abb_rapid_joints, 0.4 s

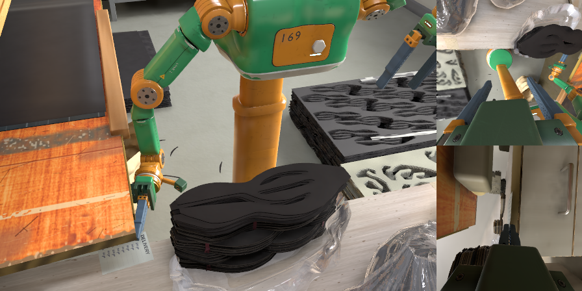R joints -7 49 -78 54 101 83 86, 279 -411 2, 95 -30 -11, -10 4 -99, 2. L joints 142 47 -124 104 -37 87 -128, 290 134 308, -19 -27 -94, 13 -96 24, 80. Torso joints 810. Camera 880 -396 725, -75 21 -63, 26 96 0
T_ROB_R: MoveAbsJ [-7.1,49.2,-77.9,53.9,100.5,82.6,85.8], vmax, fine, tool0;
T_ROB_R: g_MoveTo 1.6;
T_ROB_L: MoveAbsJ [142.3,46.9,-123.7,103.8,-37.3,86.9,-127.6], vmax, fine, tool0;
T_ROB_L: g_MoveTo 80.0;
Set_torso [810.1];

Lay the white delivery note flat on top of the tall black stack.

T_ROB_R: MoveAbsJ [-7.7,51.2,-82.2,59.7,102.7,87.2,82.9], vmax, fine, tool0;
T_ROB_R: g_MoveTo 0.0;
T_ROB_L: MoveAbsJ [142.4,47.0,-123.7,104.0,-37.3,86.8,-127.5], vmax, fine, tool0;
